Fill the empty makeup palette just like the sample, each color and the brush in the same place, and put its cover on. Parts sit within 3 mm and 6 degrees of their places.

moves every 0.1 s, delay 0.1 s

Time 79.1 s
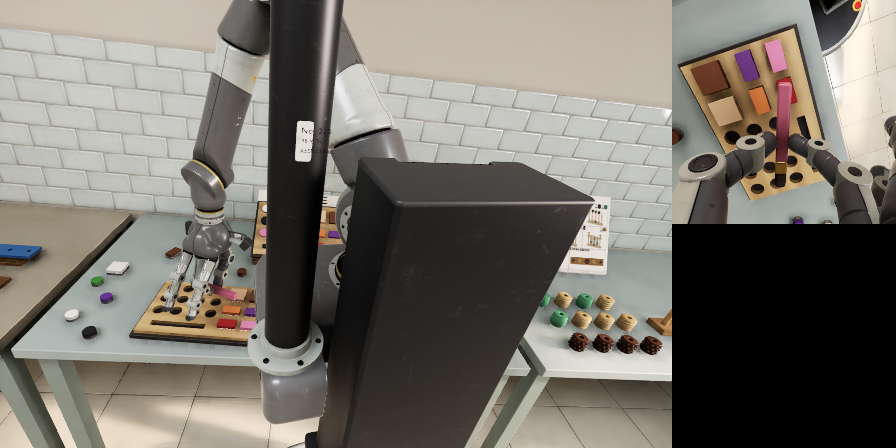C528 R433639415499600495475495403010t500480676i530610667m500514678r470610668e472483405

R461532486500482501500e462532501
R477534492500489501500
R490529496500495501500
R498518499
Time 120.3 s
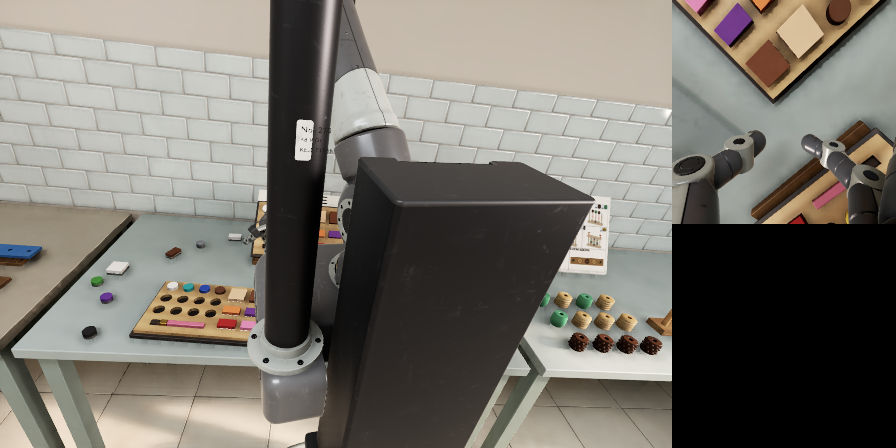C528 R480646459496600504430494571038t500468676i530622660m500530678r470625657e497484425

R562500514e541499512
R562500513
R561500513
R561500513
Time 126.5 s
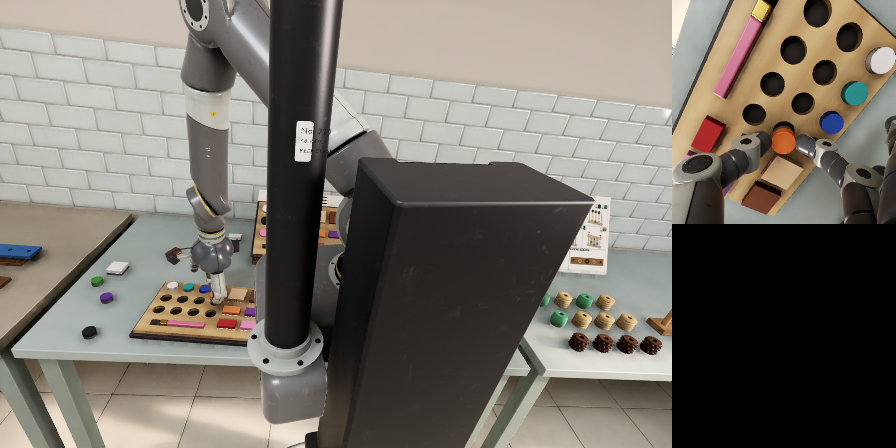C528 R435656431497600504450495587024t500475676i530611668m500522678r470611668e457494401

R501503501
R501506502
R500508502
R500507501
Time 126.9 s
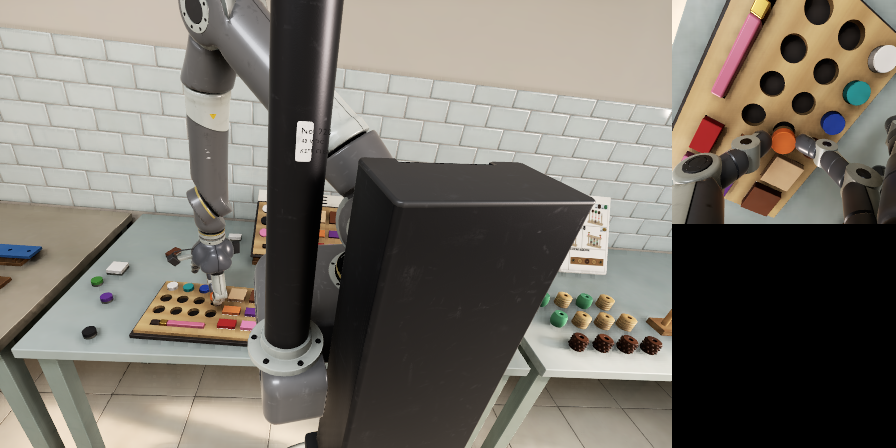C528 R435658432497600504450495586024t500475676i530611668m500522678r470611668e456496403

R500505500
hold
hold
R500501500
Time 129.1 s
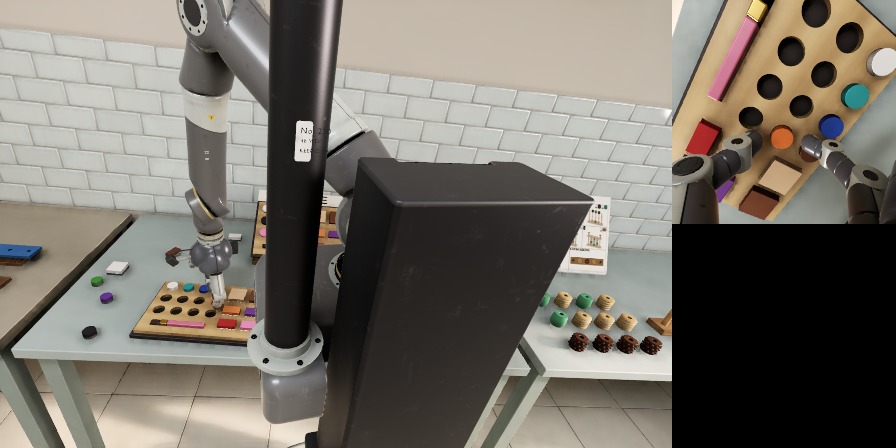C528 R432656432497600504450495586041t500465676i530625657m500529678r470624657e454495398

R443494499500494500500
R439497499500493500500
R440499499500493500500
R440500499501494500500
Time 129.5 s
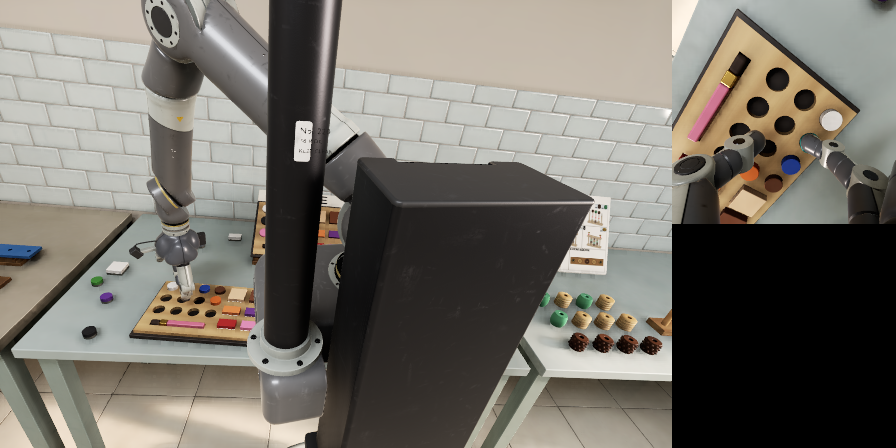C528 R407654432497600503442495581038t500468676i530625657m500529678r470624657e445503389

R439500499501494500500
R439500499500493501500
R442502499500494501500
R447505500500494501500e483537496
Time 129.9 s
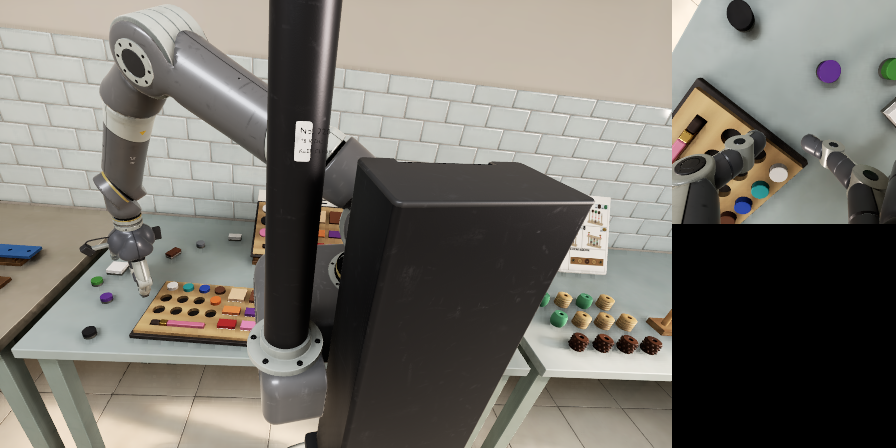C528 R381654431497600503434496575038t500468676i530625657m500529678r470624657e436517386

R458510499500495501500e487534498
R472512499
R487510501501499502500
R496507501
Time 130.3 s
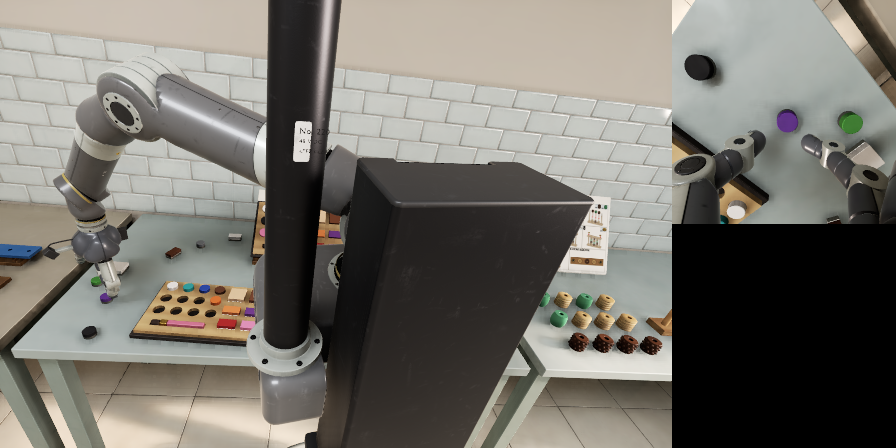C528 R364658431498600503430496571038t500468676i530625657m500529678r470624657e432529386

R500503500500500501500
hold
hold
R500500500
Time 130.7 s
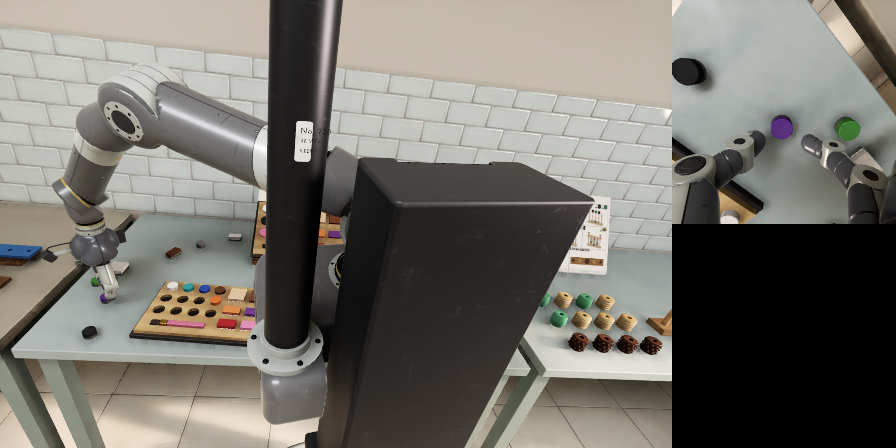C528 R364659431497600503430495571038t500468676i530625657m500529678r470624657e432530386

hold
R499504497
R497508495500499500500
R498511496
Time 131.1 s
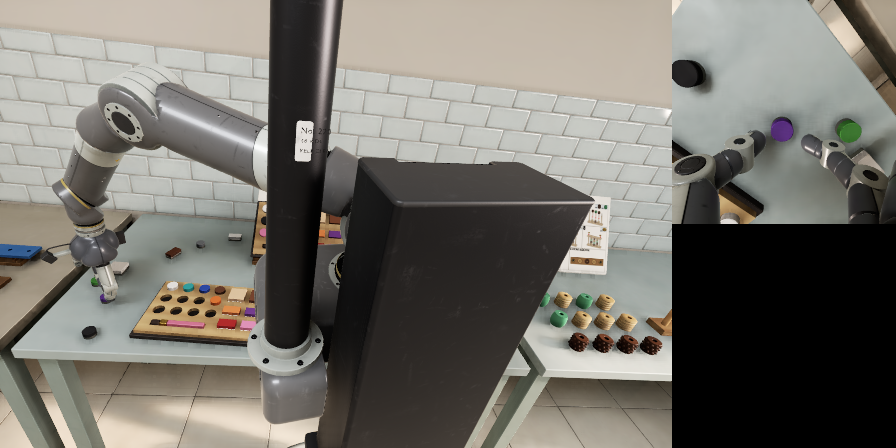C528 R363661430497600503430495571038t500468676i530625657m500529678r470624657e431531386

R499511499t500505500m500496500
R500508500t500506500m500495500
R501504500t500506500m500495500
R500501500t500506500m500495500
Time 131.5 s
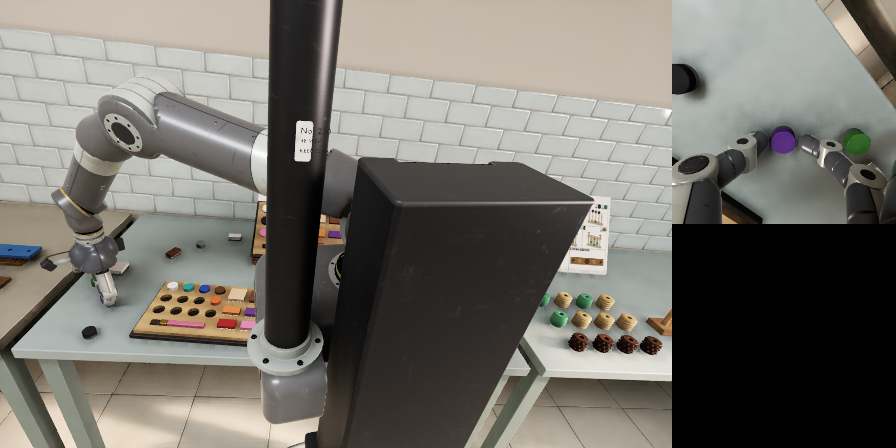C528 R363665430497600503429495571029t500473676i530625657m500525678r470624657e431534386

Rt500506500m500495500
R500500500t500506500m500495500
Rt500503499i500499501m500496499r500499501
Ri500496503m500495498r500496504
Ri500495504r500495505
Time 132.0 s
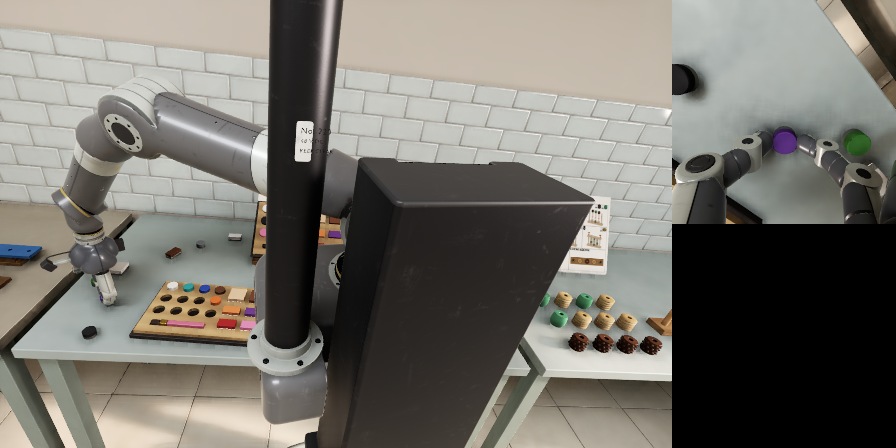C528 R363665430496600503429495571024t500476677i530623659m500523679r470623658e431534386

R501499500i500495504r500495504
R502492500i500493506r500496503
R507484500i500493505r500496503
R526481501i500496503r500495504
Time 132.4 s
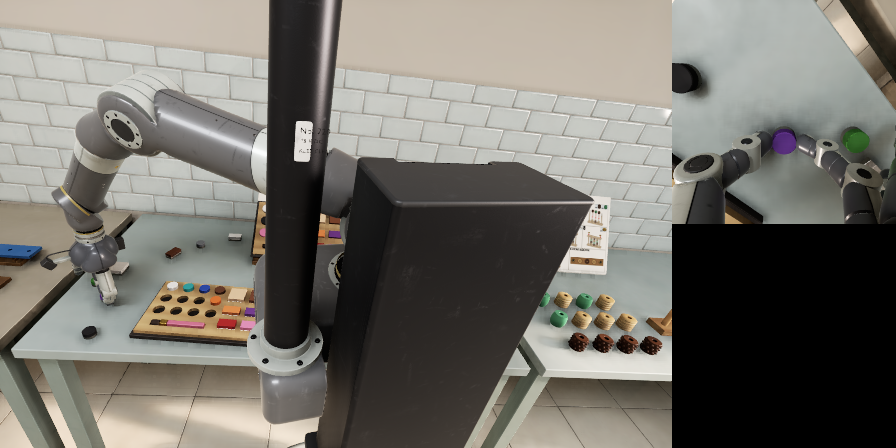C528 R364662430496600503429495571024t500475676i530615665m500523678r470617663e432530386

R545483502
R557488503i500498501
R562495502
R563499502r500500499
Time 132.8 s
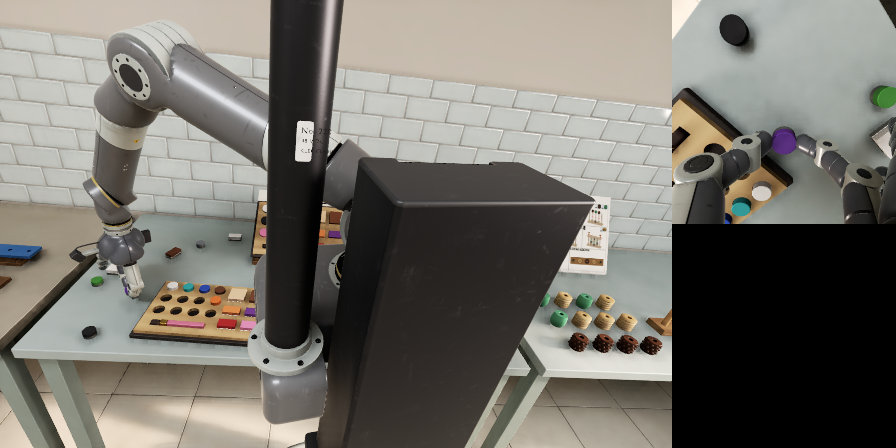C528 R387657430496600504429494571024t500475676i530612667m500523678r470613666e439511388

R562499503
R561499503i500499501r500499500
R557500502r500498502
R545500502
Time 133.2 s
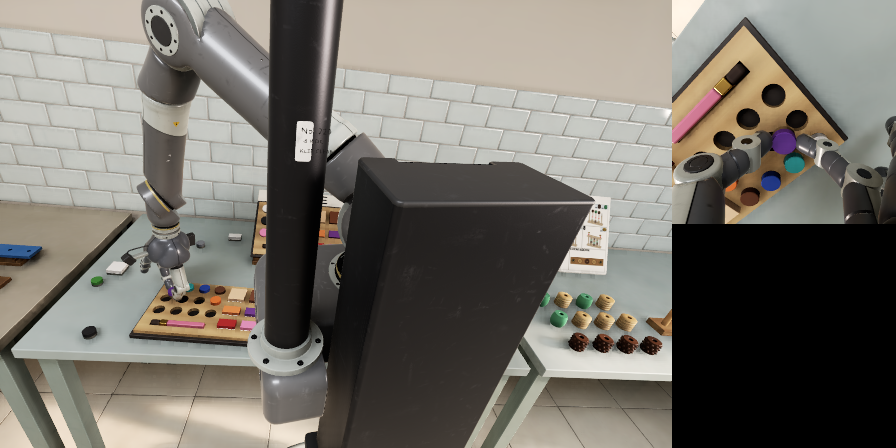C528 R414656431496600504429494571024t500475676i530611668m500523678r470612667e449500396

R533500501
R520500501500501499500
R510500500r500501499
R504500500
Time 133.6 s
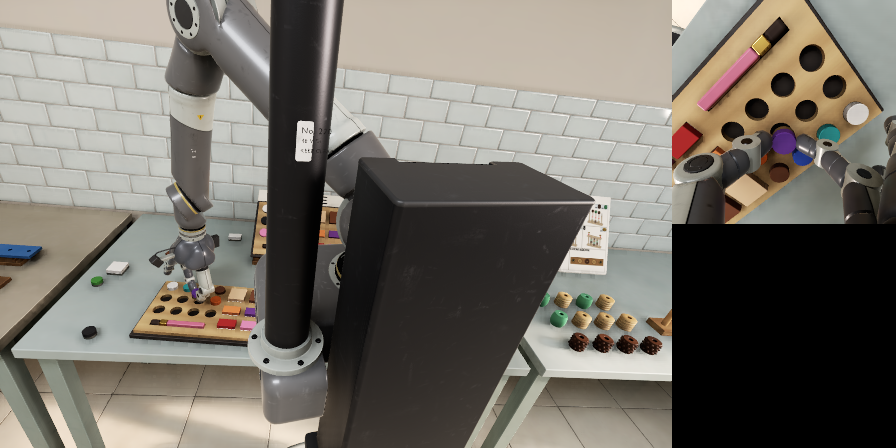C528 R424656431496600504430494571024t500475676i530610668m500523678r470611668e453497399

hold
Rr500499500
hold
R500501500
R500504500
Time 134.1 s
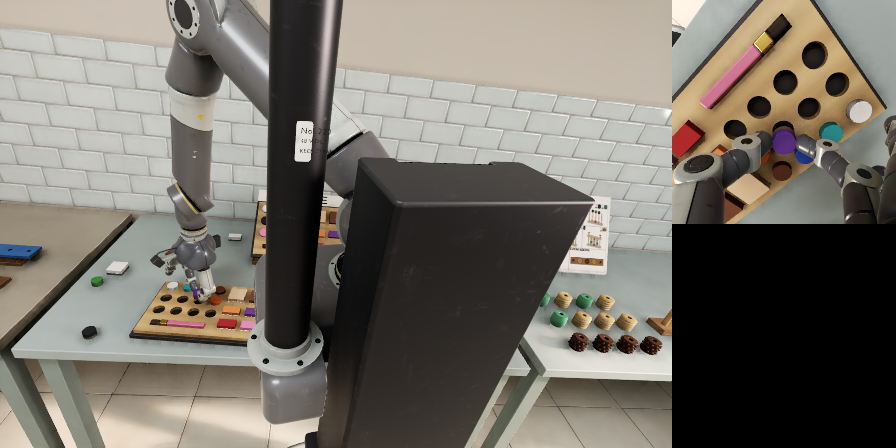C528 R424657431496600504430495571024t500475676i530610668m500523678r470610668e453497399

R500507500
R500508500
R500507500
R500504500
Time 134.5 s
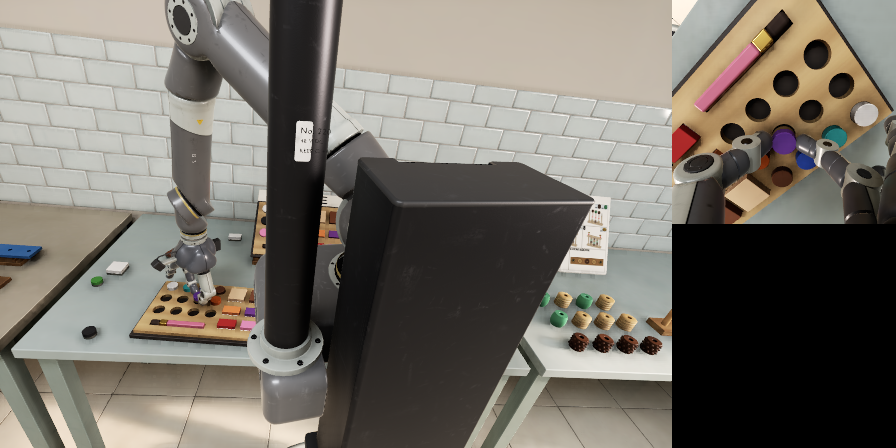C528 R424660431497600504430495571024t500475676i530610668m500523678r470610668e452499401

R500502500
hold
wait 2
R500502501t500502499m500497499
Rt500501500m500499500
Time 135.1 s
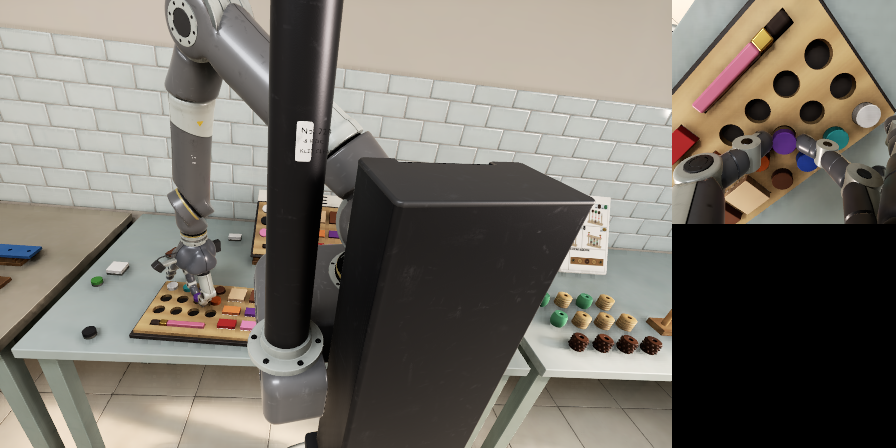C528 R424660431497600504430495571024t500476676i530610668m500523678r470610668e452500401

Rt500499500m500501500
Rt500498500m500502500
Rt500496500m500503500
R500501500t500495500m500504499
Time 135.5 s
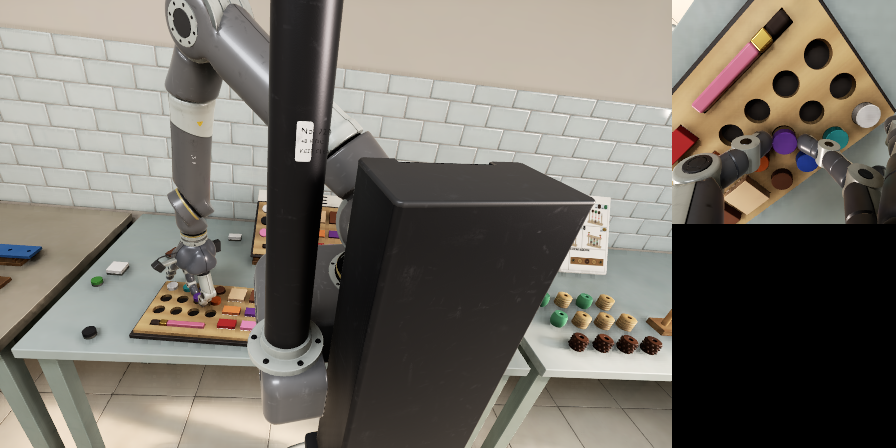C528 R424660432497600503430495571027t500475676i530610668m500526679r470610668e452500401

Rt500493501i500507495m500503500r500507495
Rt500493501i500510492m500502500r500510493
Rt500493501i500511491r500510493
Ri500508494r500508494
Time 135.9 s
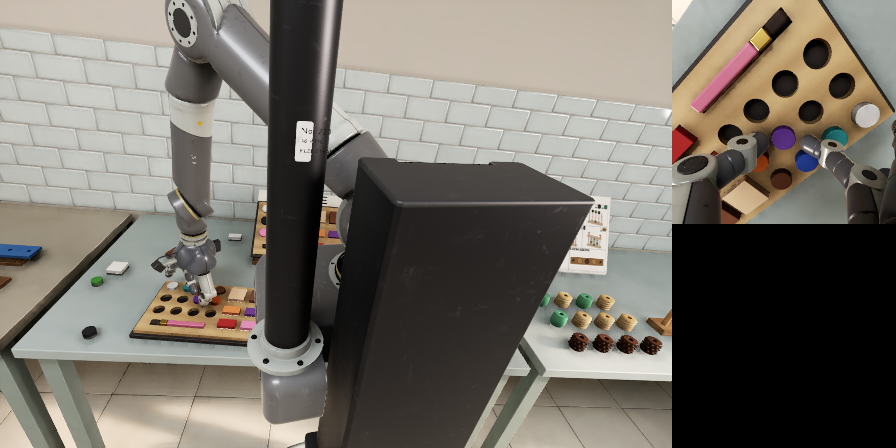C528 R424660432497600504430495571034t500470676i530619662m500528678r470619661e452500401

Ri500505496r500505496
Rt500496501
Ri500501499
R501500500t500495501m500501500r500501499
R501492500
R501481500
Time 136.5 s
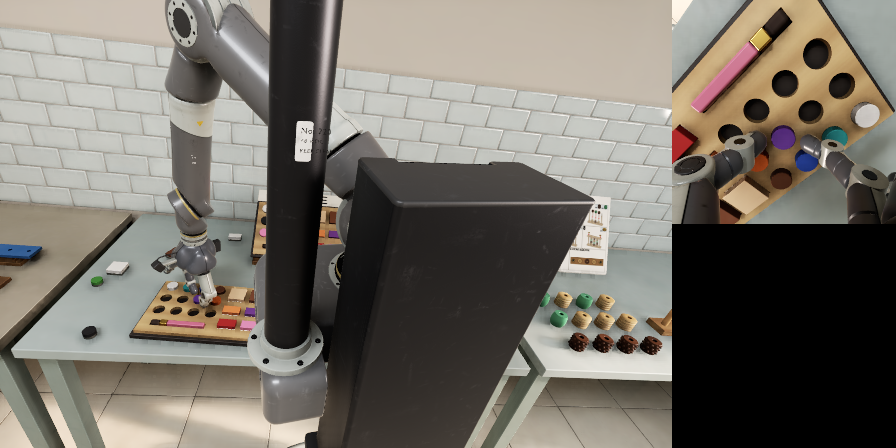C528 R424660432497600504430495571039t500467676i530624657m500529678r470624657e452499400

R504463501t500501500e515473484
R509449503500501500500t500503500e524464479
R518444507499503500500e532461481
R529448512499505500500
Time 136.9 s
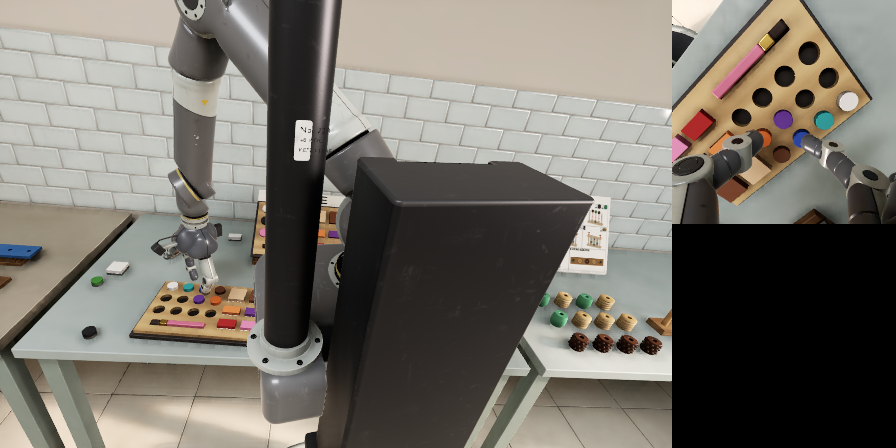C528 R427642433496600504430494572039t500466676i530624657m500529678r470625657e463484393

R542461518499507500500
R552476522499509500500
R558489524499509500500
R559497525498509501500
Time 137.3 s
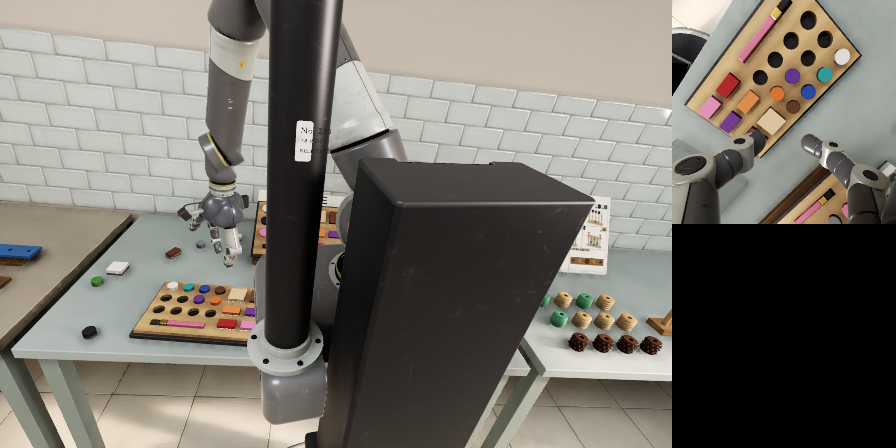C528 R446627441495600504439494579038t500468676i530624657m500529678r470625657e479474395

R559500526498510501500
R559500528499510500500
R558500529500510500500e522499519
R557500529500510500500e522501519
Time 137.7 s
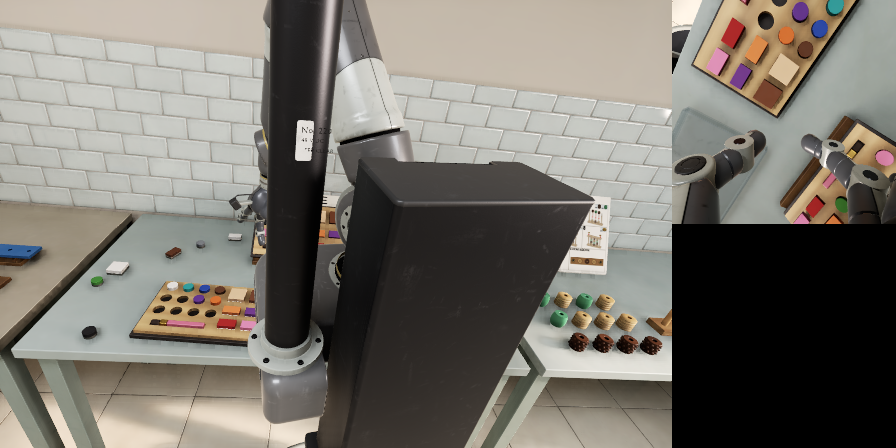C528 R472627452494600503451495587038t500468676i530624657m500529678r470625657e491472404

R557500530499510501500e523503521
R556501532499510501500
R555501533500510501500
R554500534500509501500
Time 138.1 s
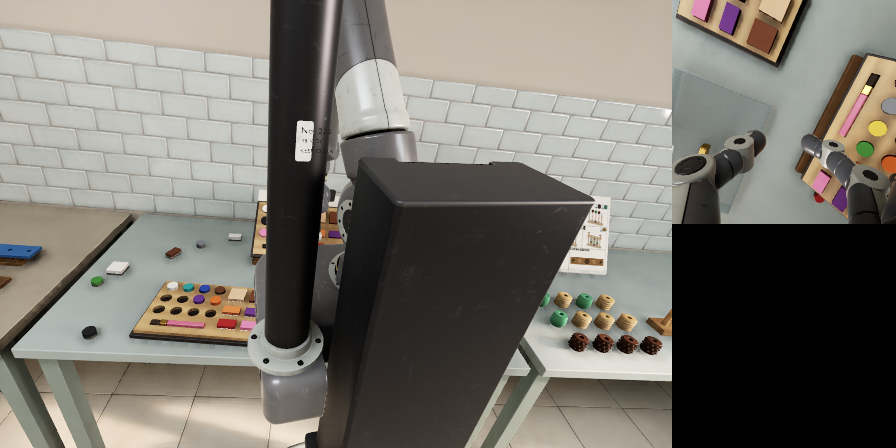C528 R497627465492600502465495594038t500468676i530624657m500529678r470625657e502474414

R554500535500509501500
R553500537500510500500
R551500538500510500500
R551500538500510501500
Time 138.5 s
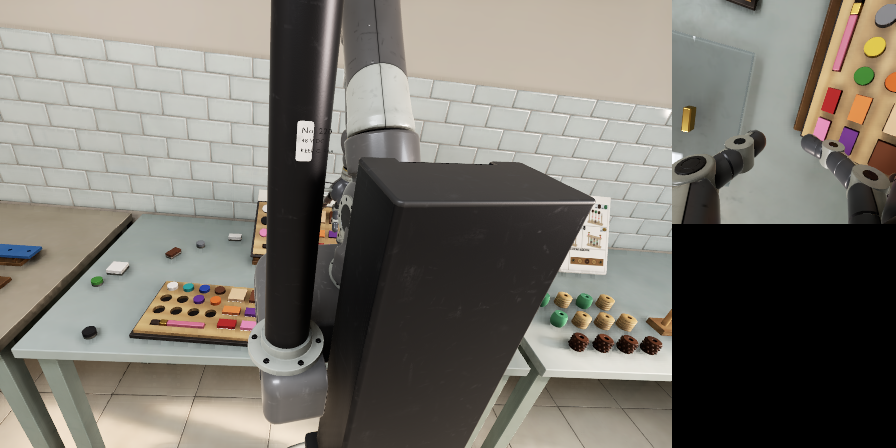C528 R521627481491600503479495598038t500468676i530624657m500529678r470625657e511479424

R551503539500510501500
R550508539501509501500
R544520535501508501500e520531531
R538534530501507501500
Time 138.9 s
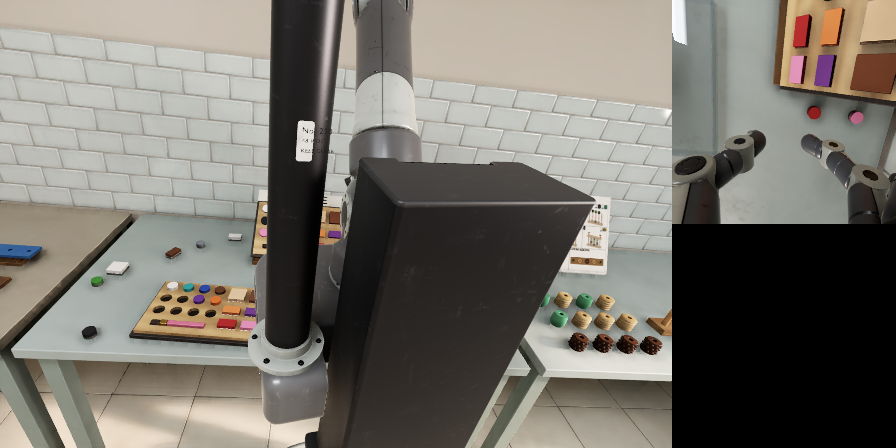C528 R543630498490599504493495600038t500468676i530624657m500529678r470625657e521490437

R526549522501505500500
R513556515501504500500
R488549512
R468536513
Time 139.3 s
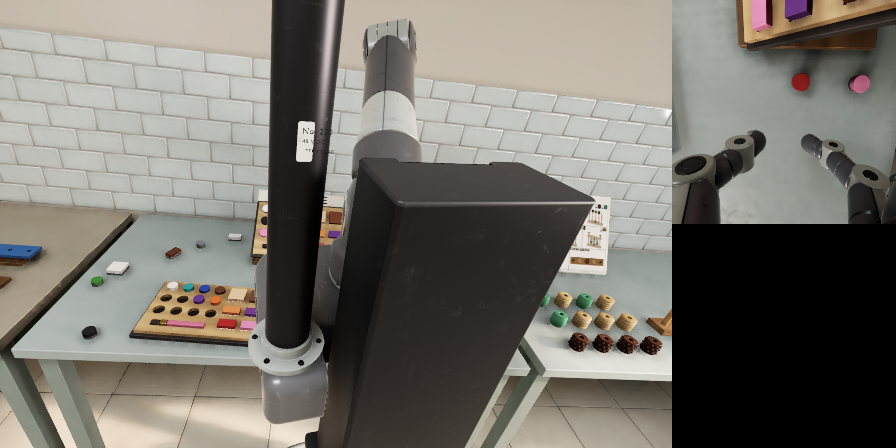C528 R552651506489599503501497600038t500468676i530624657m500529678r470625657e527508450

R462522512
R468512509
R480505506
R490502502
